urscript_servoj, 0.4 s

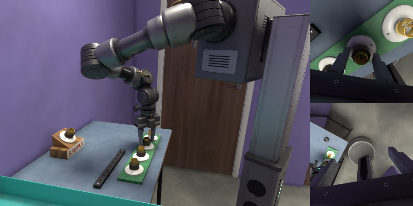R joints 150 25 -138 117 -52 40 -172, 453 -239 485, 0 0 -100, -26 -97 0, 110. L joints 68 28 -111 118 -71 -32 161, 338 194 48, 0 0 -100, -29 -96 0, 49. Torso joints 860. Camera -242 795 453, 65 -72 -26, -74 -68 4
servoj([2.6226, 0.4334, -2.4040, 2.0387, -0.9138, 0.7049, -3.0088]) # right
rq_move(0) # right
servoj([1.1784, 0.4973, -1.9302, 2.0667, -1.2393, -0.5609, 2.8099]) # left
rq_move(142) # left
set_torso([0.860])

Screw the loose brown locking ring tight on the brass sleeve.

servoj([1.1751, 0.5002, -1.9268, 2.0650, -1.2412, -0.5621, 2.8399]) # left
rq_move(235) # left
